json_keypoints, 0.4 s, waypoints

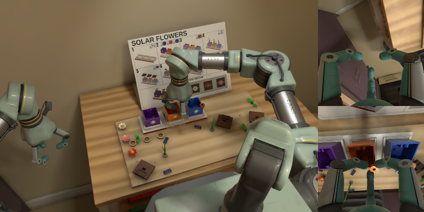R 542 -81 78, 0 -1 -100, -55 -84 1, 19, tips 0 -16 131, 16 8 132, -16 8 132. L 448 387 147, 0 0 -100, 13 -99 0, 42, tips 0 29 132, 25 -14 132, -25 -14 132. Base. Camera -115 177 847, 66 -18 -73, -29 -96 -3
{"right": {"points": [542.8, -79.4, 198.3, 553.1, -64.4, 78.1, 531.9, -96.8, 78.5], "thumb": [0.0, -15.7, 131.3], "index": [16.3, 8.4, 132.4], "middle": [-16.3, 7.7, 132.5]}, "left": {"points": [448.4, 386.4, 266.7, 452.4, 355.7, 146.7, 444.2, 417.3, 146.7], "thumb": [0.0, 29.4, 132.3], "index": [25.0, -14.5, 132.3], "middle": [-25.0, -14.4, 132.3]}, "base": [0.0, 0.0, 0.000]}

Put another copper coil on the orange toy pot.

{"right": {"points": [542.6, -79.5, 194.2, 554.4, -61.3, 74.2, 531.0, -97.2, 74.2], "thumb": [0.0, -20.7, 132.3], "index": [18.3, 10.4, 132.4], "middle": [-18.3, 10.7, 132.5]}, "left": {"points": [449.2, 386.0, 266.2, 453.2, 355.3, 146.2, 444.9, 417.1, 146.3], "thumb": [0.0, 29.6, 131.6], "index": [25.2, -14.7, 132.4], "middle": [-25.2, -14.7, 132.5]}, "base": [-0.3, 0.2, 0.000]}
